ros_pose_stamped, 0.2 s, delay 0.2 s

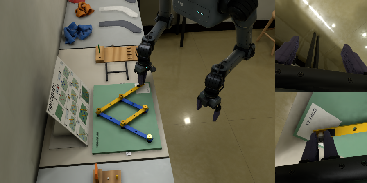R 301 -128 66, 10 1 -99, 99 12 10, 16. L 242 309 104, 0 0 -100, 0 100 0, 94. Base. Camera 1195 891 1220, -48 -56 -67, -76 65 0
right_pose: {position: {x: 0.3010, y: -0.1280, z: 0.0656}, orientation: {x: 0.662, y: 0.748, z: 0.037, w: 0.036}}
right_gripper: {position: 0.0157}
left_pose: {position: {x: 0.2420, y: 0.3091, z: 0.1045}, orientation: {x: 0.000, y: -1.000, z: 0.000, w: 0.000}}
left_gripper: {position: 0.0940}
base: {forward: 0.0000, left: 0.0000, turn_left: 0.000}

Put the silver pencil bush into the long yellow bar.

right_pose: {position: {x: 0.3042, y: -0.1282, z: 0.0637}, orientation: {x: 0.663, y: 0.749, z: 0.001, w: 0.002}}
right_gripper: {position: 0.0001}
left_pose: {position: {x: 0.2424, y: 0.3083, z: 0.1042}, orientation: {x: 0.000, y: -1.000, z: 0.000, w: 0.000}}
base: {forward: -0.0001, left: -0.0001, turn_left: 0.000}
